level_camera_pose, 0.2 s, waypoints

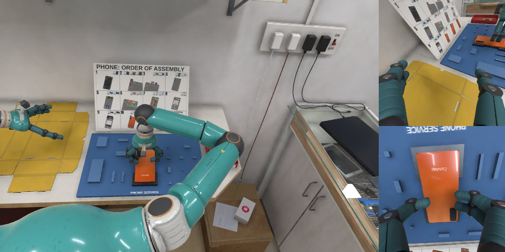R -91 803 693, -1 100 -1, -100 -1 -9, 42, tips 0 -29 130, 12 30 132, -12 30 131. L -443 694 758, 65 50 57, 56 19 -81, 126, tips 0 75 145, 12 -74 147, -12 -74 147. Base. Camera 849, 7 65 75, 99 -11 0
R477701423499600499400499491042t500500500i500500500m500500500 L389673439565550557556519419126t500500500i500500500m500500500 B500500500

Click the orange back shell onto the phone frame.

R477700423499600499400499491041t500497499i500501499m500501499 L389674439
